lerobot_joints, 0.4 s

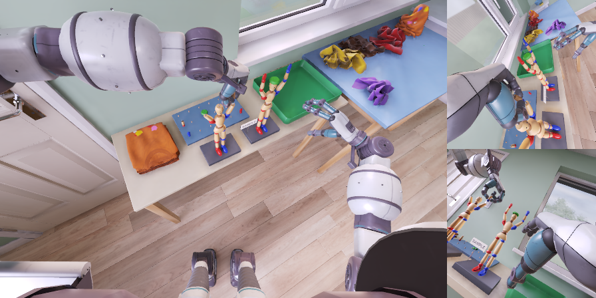R joints 9 20 21 88 116 -70 -89, 591 -354 894, 56 66 -50, 33 38 87, 119, tips 21 -14 152, 30 130 154, 6 130 154. L joints 93 38 -93 125 45 -68 61, 569 -28 1039, 4 4 -100, -84 54 -1, 2, tips 25 -40 133, 28 -69 135, 9 -56 79. Torso joints 547. Base. Camera 121 0 1508, 47 0 -88, 1 -100 0
{"right_j1.pos": 9.1, "right_j2.pos": 20.5, "right_j3.pos": 21.2, "right_j4.pos": 88.2, "right_j5.pos": 116.3, "right_j6.pos": -69.9, "right_j7.pos": -88.8, "right_grip.pos": 100, "right_thumb_x.pos": 21.3, "right_thumb_y.pos": -13.6, "right_thumb_z.pos": 151.9, "right_index_x.pos": 29.9, "right_index_y.pos": 129.7, "right_index_z.pos": 153.6, "right_middle_x.pos": 5.8, "right_middle_y.pos": 130.3, "right_middle_z.pos": 154.5, "left_j1.pos": 92.5, "left_j2.pos": 38.5, "left_j3.pos": -93.5, "left_j4.pos": 124.5, "left_j5.pos": 44.8, "left_j6.pos": -68.2, "left_j7.pos": 61.0, "left_grip.pos": 1, "left_thumb_x.pos": 24.8, "left_thumb_y.pos": -40.3, "left_thumb_z.pos": 132.7, "left_index_x.pos": 27.8, "left_index_y.pos": -68.6, "left_index_z.pos": 135.4, "left_middle_x.pos": 8.7, "left_middle_y.pos": -56.1, "left_middle_z.pos": 78.8, "t1.pos": 547.2, "forward.pos": 0.0, "left.pos": 0.0, "turn_left.pos": 0.0}

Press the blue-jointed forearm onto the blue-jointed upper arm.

{"right_j1.pos": 9.1, "right_j2.pos": 20.5, "right_j3.pos": 21.2, "right_j4.pos": 88.3, "right_j5.pos": 116.3, "right_j6.pos": -69.9, "right_j7.pos": -88.8, "right_grip.pos": 100, "right_thumb_x.pos": 21.2, "right_thumb_y.pos": -13.5, "right_thumb_z.pos": 151.9, "right_index_x.pos": 30.0, "right_index_y.pos": 129.5, "right_index_z.pos": 153.6, "right_middle_x.pos": 5.7, "right_middle_y.pos": 130.2, "right_middle_z.pos": 154.5, "left_j1.pos": 92.2, "left_j2.pos": 37.6, "left_j3.pos": -94.1, "left_j4.pos": 124.5, "left_j5.pos": 43.2, "left_j6.pos": -69.3, "left_j7.pos": 61.4, "left_grip.pos": 0, "left_thumb_x.pos": 26.6, "left_thumb_y.pos": -48.4, "left_thumb_z.pos": 129.6, "left_index_x.pos": 28.8, "left_index_y.pos": -61.4, "left_index_z.pos": 131.4, "left_middle_x.pos": 8.8, "left_middle_y.pos": -56.2, "left_middle_z.pos": 78.8, "t1.pos": 547.2, "forward.pos": 0.0, "left.pos": -0.1, "turn_left.pos": 0.0}
